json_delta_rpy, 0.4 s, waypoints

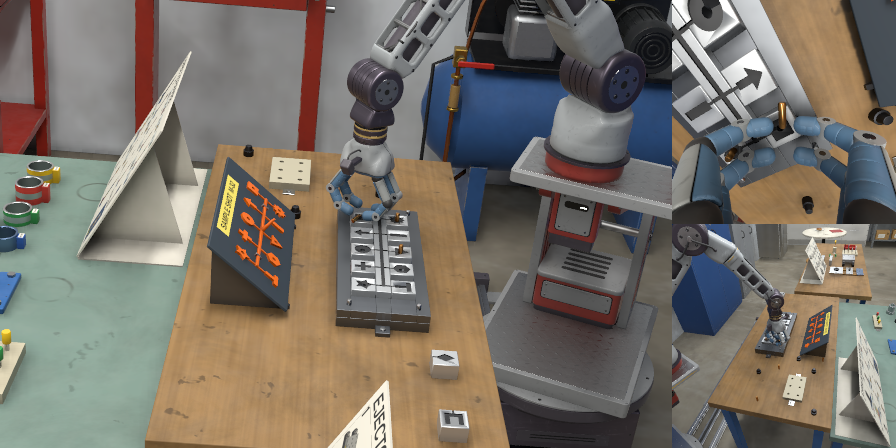R 719 -323 45, 1 0 -100, -9 -100 0, 19, tips 18 -18 130, 18 18 130, -18 17 130, -18 -17 130. Base. Camera 2455 261 967, -83 -30 -46, -38 92 8

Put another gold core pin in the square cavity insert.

{"arm": {"position": {"x": 0.1, "y": 0.0, "z": -4.8}, "thumb": {"thumb_x": 0.0, "thumb_y": -0.2, "thumb_z": -0.2}, "index": {"index_x": 0.0, "index_y": 0.1, "index_z": -0.1}, "middle": {"middle_x": 0.0, "middle_y": 0.3, "middle_z": 0.2}, "ring": {"ring_x": 0.0, "ring_y": -0.2, "ring_z": 0.3}}}
